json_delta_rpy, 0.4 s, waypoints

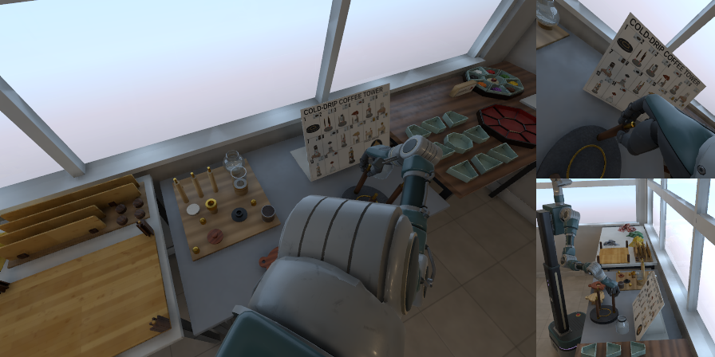R 28 -690 161, 0 0 -100, 73 -69 0, 11, tips 16 36 123, 25 61 125, 6 63 124, -10 39 59, -21 39 54. Base. Head -61 53. Camera 84 -72 803, 29 -53 -80, -88 -48 0

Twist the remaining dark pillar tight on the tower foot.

{"arm": {"position": {"x": 1.2, "y": 0.2, "z": 0.4}, "rotation": {"roll": 0.1, "pitch": -0.1, "yaw": -5.5}, "grip": 0.00, "thumb": {"thumb_x": 2.5, "thumb_y": 24.6, "thumb_z": -11.4}, "index": {"index_x": -3.0, "index_y": -13.6, "index_z": -5.6}, "middle": {"middle_x": -0.6, "middle_y": -13.9, "middle_z": -6.4}, "ring": {"ring_x": 0.0, "ring_y": 1.0, "ring_z": -2.4}, "little": {"little_x": -0.1, "little_y": 1.0, "little_z": -2.3}}, "base": {"forward": 0.0, "left": 0.1, "turn_left": 0.0}, "head": {"pan": 0.1, "tilt": 0.0}}
